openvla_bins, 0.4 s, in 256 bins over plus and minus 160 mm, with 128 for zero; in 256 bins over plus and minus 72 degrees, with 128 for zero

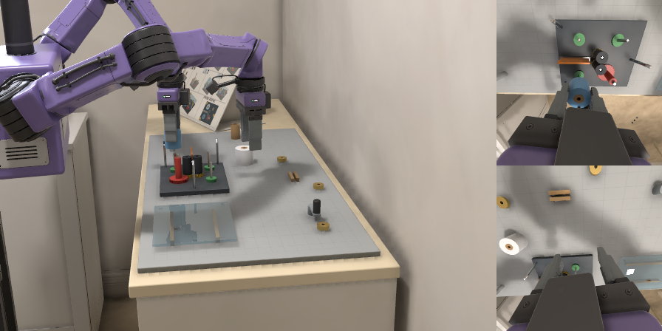R 7 -59 1573, 2 95 32, 24 30 -92, 68. L -188 -78 1653, 2 95 32, -6 32 -94, 40. Base. Camera 574, -2 -95 -32

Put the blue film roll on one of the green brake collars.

128 128 128 128 128 128 183 128 134 131 128 128 128 81 128 128 128
